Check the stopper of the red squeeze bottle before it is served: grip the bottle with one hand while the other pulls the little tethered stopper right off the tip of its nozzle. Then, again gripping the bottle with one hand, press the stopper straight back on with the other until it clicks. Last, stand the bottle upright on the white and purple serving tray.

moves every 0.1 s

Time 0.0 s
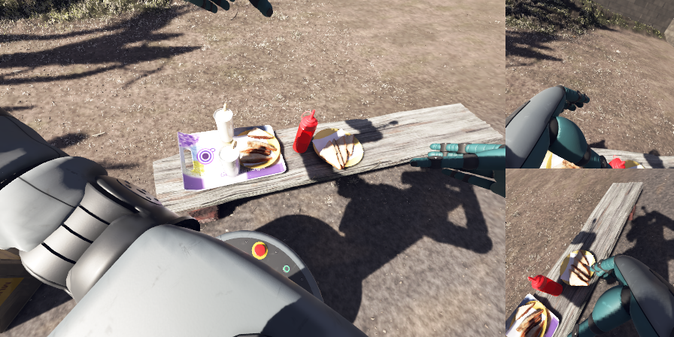C559 R580562291444562555582532547096t515488623i521606624m504606625r487607622l472604602e603567202 L496521339571561537546499411096t515512623i521394624m504394625r487393622l472396602e411509284

L500500499
Rm500498500
Ri498500500m500481499r500489501l500498501
R499499499i496500500m500456485r500458494l502476507
Ri495500500m502444462r502436467l506446496
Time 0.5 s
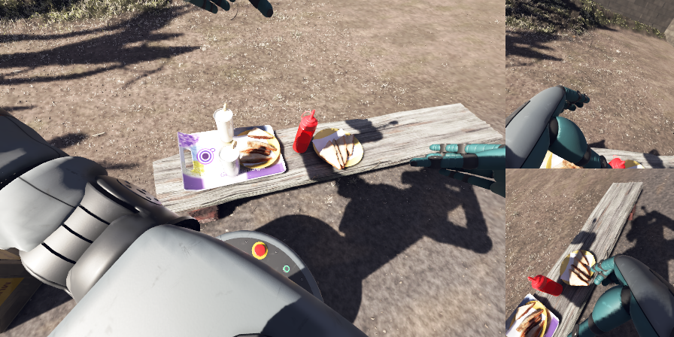C559 R580562291444562555582532547087t515488623i518605624m504574618r487579621l473591608e603567202 L496521339571561536546499411096t515512623i521394624m504394625r487393622l472396602e411509284

Rm502457456r503447447l507438468
Ri498500500m502481467r502475452l504461454
Rm501495486l501487464
Rm500498493l501500485
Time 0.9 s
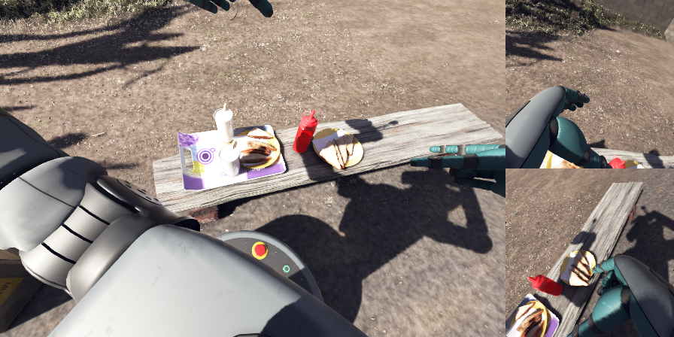C559 R580562291444562555582532547072t515488623i516605624m506544579r490540568l478539564e603567202 L496521339570561537546499411096t515512623i521394624m504394625r487393622l472396602e411509284

Ri499499500m500500495r500500498l501500494
R500500500500499500500t500506501i499494501l501500496 L498501504501500499500
R499500502501498499500t500511501i500489501 L495503510501500497500
R497500505501495498500t500512501i500486499 L490509521502501493500
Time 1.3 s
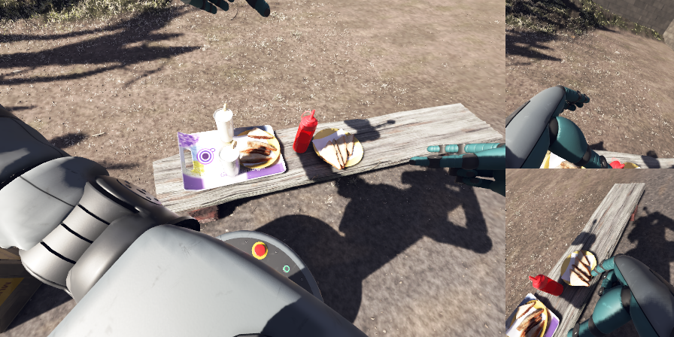C559 R580562291443562554581530550060t515496624i515596625m506544574r490540567l479539560e603567202 L495522342573558537546499411096t515512623i521394624m504394625r487393622l472396602e410511285

R496500508501493496500t500511499i500487493 L485515533503501490500
R495499510501491495500t500510494i500487486 L483523539503501488500
R495499510502490496500t500512486i501488484 L485529539504500489500
R495500510502490496500t500511484i501489489 L489536535504500490500
